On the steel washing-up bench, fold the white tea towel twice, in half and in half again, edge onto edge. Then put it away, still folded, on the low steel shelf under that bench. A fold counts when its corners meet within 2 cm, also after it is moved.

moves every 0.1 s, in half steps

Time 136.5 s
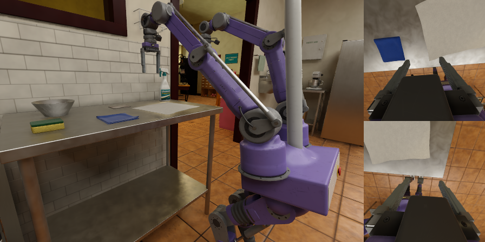C514 R532485533500600500571500570080e606454472 L455491487500600500571500570080e518477432

R500500500500500500497 L500500500500500500497
R494504505500486500500 L499502502500512500500
R486510513500464500495 L498506503500530500493
R479514520500448500500 L498510506500540500500
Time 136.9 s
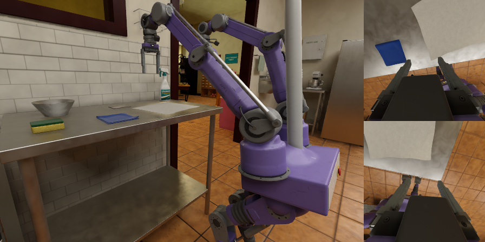C514 R530487535500600500558500582073e604455473 L454492488500600500581500559073e518476432

R478516521500442500496 L497510508500546500496
R478520521500440500500 L497512508500548500500
R476522525500440500495 L497516508500546500495
R476524525500440500500 L498518506500546500500
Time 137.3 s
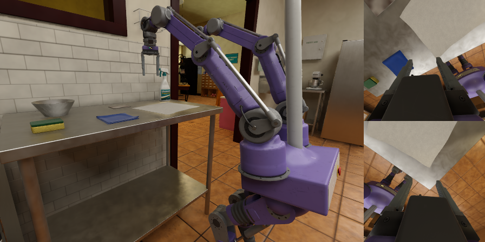C514 R525491540500600500516500599064e599458478 L454495490500600500596500527064e521473430

R474526523500440500495 L498520506500548500495
R474530523500442500500 L497524508500548500500
R473534525502442501494 L496528509500546500494
R471538528502440501500 L496534509500546500500
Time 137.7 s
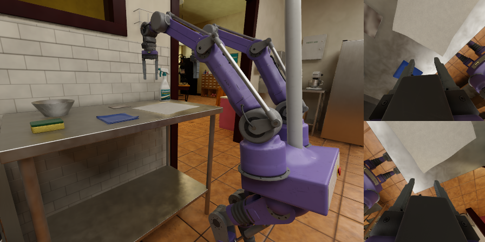C514 R519498546500600500471500596053e594462482 L453501491500600500600500491053e524470428

R468542529500440500492 L496538509500548500492
R464552531500440500500 L496546509500548500500
R460562536500440500490 L495556511500546500490
R457576541500446500500 L494568513500542500500
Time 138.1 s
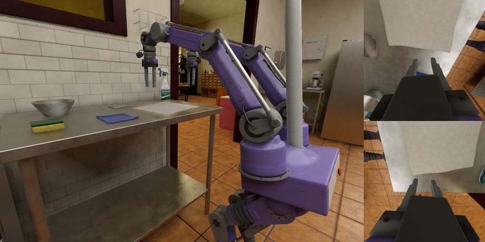C514 R512509552500600500436500577035e588468487 L452510493500600500592500460035e526467426

R451590546500452500495 L493582514500538500495
R452592545500466500500 L494586513500526500500
R458586539502484501500 L494582513500512500500
R468574529 L496572509
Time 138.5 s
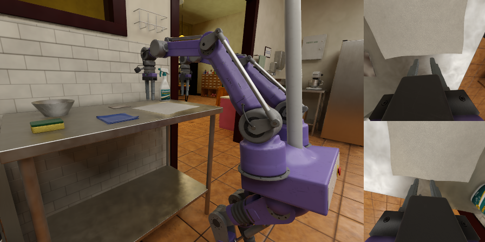C514 R501530562500600500418500558030e579479495 L451530496500600500582500442030e527466426

R476562520 L498560506
R485542514500500500500 L499542504
R492522509 L501522503
R498510503 L500508500
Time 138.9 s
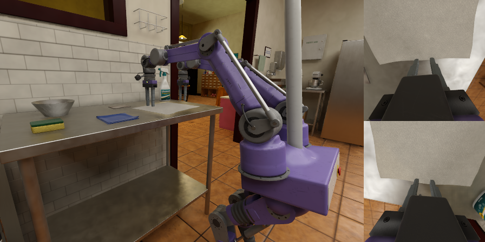C514 R498538565500600500418500558030e576484497 L451538497500600500582500443030e527467427

L500502500
hold
hold
R499502502 L501502503
R495516504 L502516508
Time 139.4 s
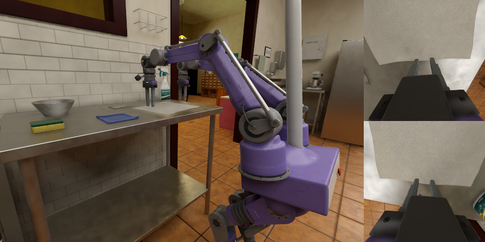C514 R498539565500600500418500558030e576484497 L451539498500600500582500443030e526467427

R493528507500498500500 L503530514
R493530507 L501530513
R498526503 L498524506
R500520500 L500520500
